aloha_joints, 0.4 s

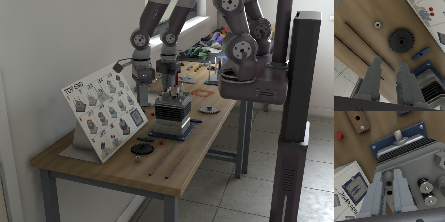R joints -32 25 31 97 0 28 -46, 379 11 172, 0 0 -100, -98 21 0, 16. L joints 20 17 23 112 0 29 -162, 373 303 219, -1 -1 -100, 61 -79 0, 27. Torso joints 842. Base. Camera -158 1514 694, 32 -88 -36, -94 -34 0
[0.347, 0.303, 0.394, 1.954, 0.001, 0.498, -2.828, 0.29, -0.557, 0.438, 0.535, 1.684, 0.001, 0.482, -0.805, 0.17, 0.842, 0.000, 0.000, 0.000]

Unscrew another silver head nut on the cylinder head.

[0.345, 0.305, 0.394, 1.952, 0.000, 0.500, -2.825, 0.29, -0.554, 0.441, 0.536, 1.681, 0.000, 0.484, -1.732, 0.13, 0.842, 0.000, 0.000, 0.000]
